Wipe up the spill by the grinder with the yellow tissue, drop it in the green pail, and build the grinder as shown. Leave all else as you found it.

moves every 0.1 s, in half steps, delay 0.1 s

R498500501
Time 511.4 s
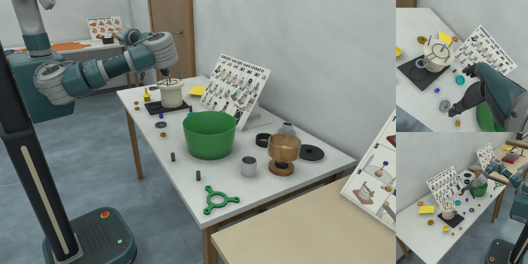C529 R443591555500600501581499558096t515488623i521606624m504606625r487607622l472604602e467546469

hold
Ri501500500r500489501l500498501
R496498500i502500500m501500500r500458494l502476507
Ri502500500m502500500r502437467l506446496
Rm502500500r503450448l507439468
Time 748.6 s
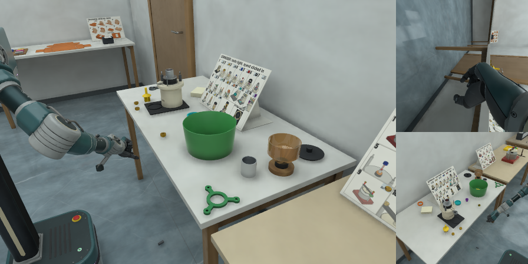C529 R418672507556571544438500579022t515521624i515572625m506544574r490540566l478539560e400588402

R498542501e500542500
R498544501e500542500
R498542501e500542500
R498540501e499540498
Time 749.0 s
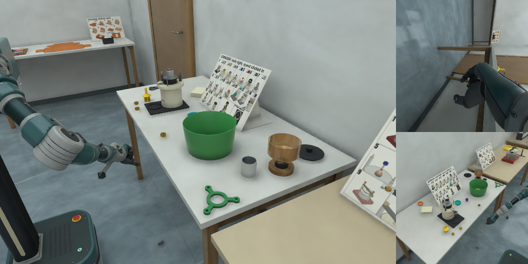C529 R418682507556571544438500578022t515521624i515572625m506544574r490540566l478539560e400598402

R498538501e499540498
R498540501e500542500
R497540499e500542500
R498540501e502540499
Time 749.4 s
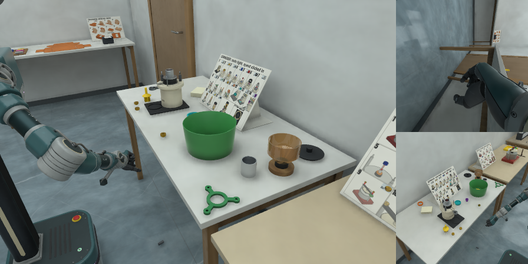C529 R418690507556571544438500579022t515521624i515572625m506544574r490540566l478539560e400607402

R498544501e501542502
R498542501e501540502
R498536501e502538499
R498538501e502540499
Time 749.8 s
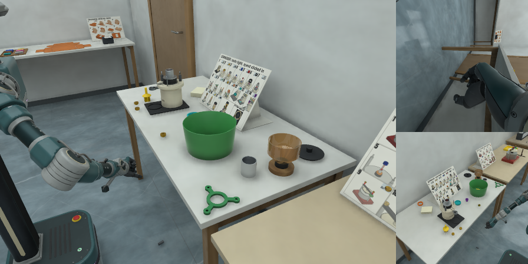C529 R418699507556571544438500579022t515521624i515572625m506544574r490540566l478539560e400615402

R497542499e502542499
R498546501e501544502
R498544501e501542502
R498542501e500540500
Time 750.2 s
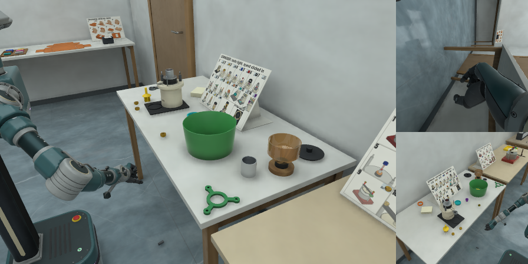C529 R418708507556571544438500578022t515521624i515572625m506544574r490540566l478539560e400624402

R497538499e502538499
R498538501e502540499
R498540501e502540499
R498540501e502540499
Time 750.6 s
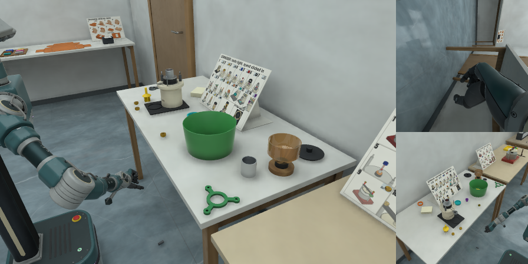C529 R418717507556571544438500579022t515521624i515572625m506544574r490540566l478539560e400633402

R498534501e504536498
R500526500e504528498
R500518500e502520499
R500512500e509506504
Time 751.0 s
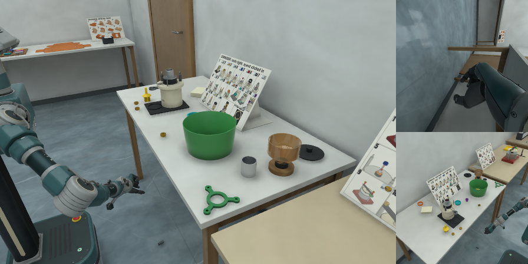C529 R418723507555571544438500578022t515521624i515572625m506544574r490540566l478539560e400639401

R498508501e507500505
Re506496504
hold
hold
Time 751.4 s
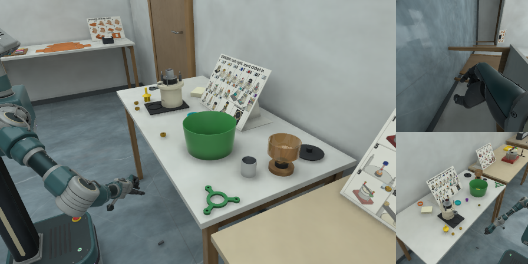C529 R418724507555571544438500578022t515521624i515572625m506544574r490540566l478539560e401639402

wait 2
R500504500
R498512501e496516497
R498522501e498526496
R497530499e499534498
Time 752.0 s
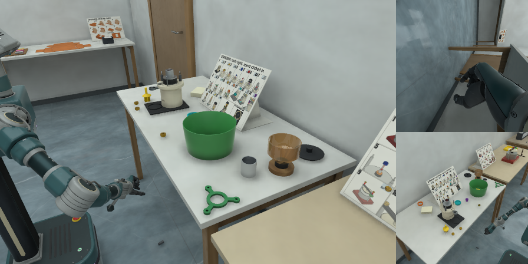C529 R418726507555571544438500578022t515521624i515572625m506544574r490540566l478539560e401642402

R500536500e499538498
R498544501e497544499
R498550501e496552500
R498554501e494554501
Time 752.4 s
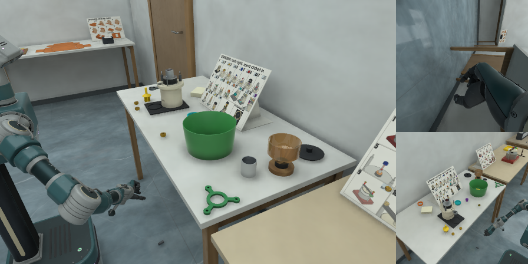C529 R418733507555571544438500578022t515521624i515572625m506544574r490540566l478539560e401648402

R498548501e496550500
R500542500e497544499
R500540500e499542498
R500542500e499544498
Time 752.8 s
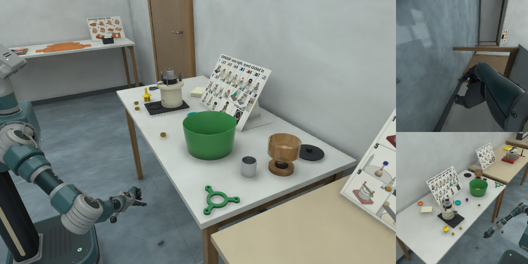C529 R418744507555571544438500578022t515521624i515572625m506544574r490540566l478539560e400661402

R498542501e499546498
R498544501e499546498
R498546501e497546499
R500542500e497544499
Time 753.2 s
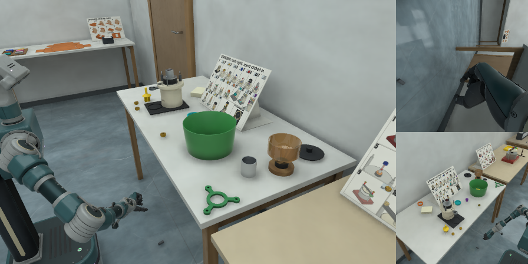C529 R418754507556571544438500578022t515521624i515572625m506544574r490540566l478539560e400671402

R500540500e499542498
R499542498e499544498
R497542499e499544498
R498544501e500544500
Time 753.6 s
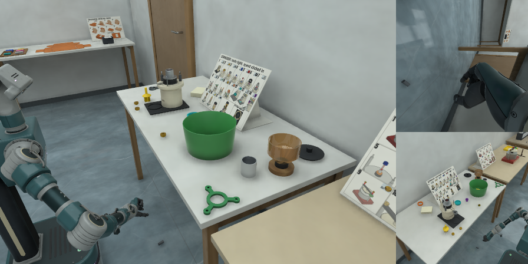C529 R418763507556571544438500578022t515521624i515572625m506544574r490540566l478539560e400680402

R498542501e501542502
R498540501e500540500
R500540500e500540500
R500540500e500540500
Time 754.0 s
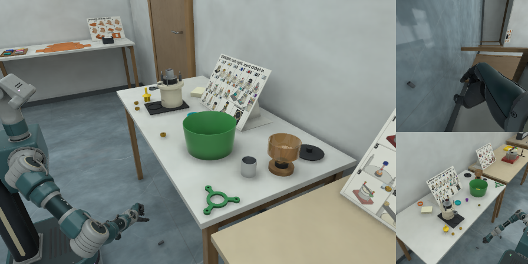C529 R418772507556571544438500578022t515521624i515572625m506544574r490540566l478539560e400689402

R498538501e500540500
R498538501e500540500
R500540500e500540500
R500540500e500540500
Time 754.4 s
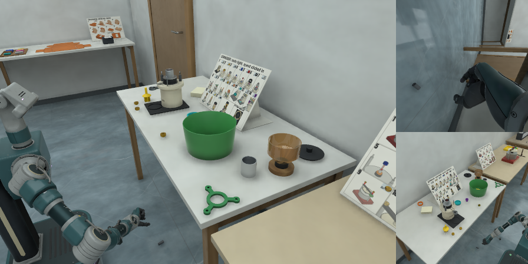C529 R418780507556571544438500578022t515521624i515572625m506544574r490540566l478539560e400697402

R500538500e500540500
R500538500e500540500
R500538500e500540500
R500540500e500540500
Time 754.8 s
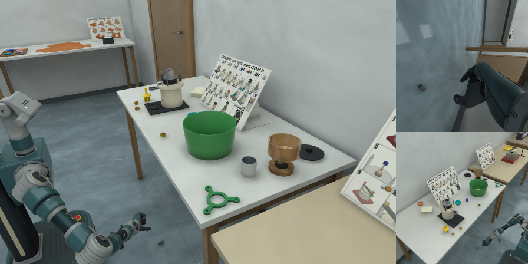C529 R418789507556571544438500578022t515521624i515572625m506544574r490540566l478539560e400706402

R498540501e500540500
R498538501e500540500
R498532501e501536497
R500526500e504530496
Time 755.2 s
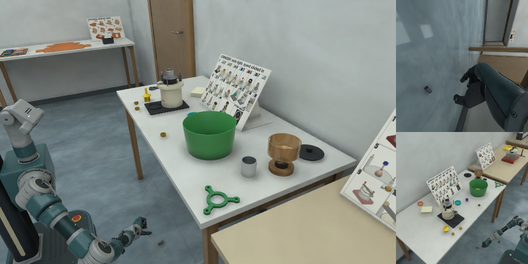C529 R418797507556571544438500578022t515521624i515572625m506544574r490540566l478539560e400714402

R500518500e510514502
Re508502503
hold
hold
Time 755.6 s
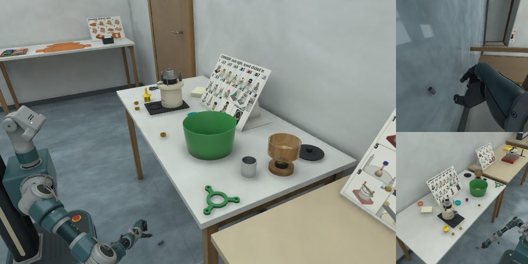C529 R418800507555571544438500578022t515521624i515572625m506544574r490540566l478539560e401716402

hold
R505516502
R513534504
R521554510
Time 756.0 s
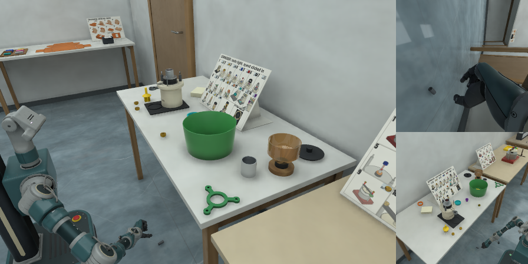C529 R418802507555571544438500578022t515521624i515572625m506544574r490540566l478539560e401718403

R526566511
R529572512
R526568511
R521554510
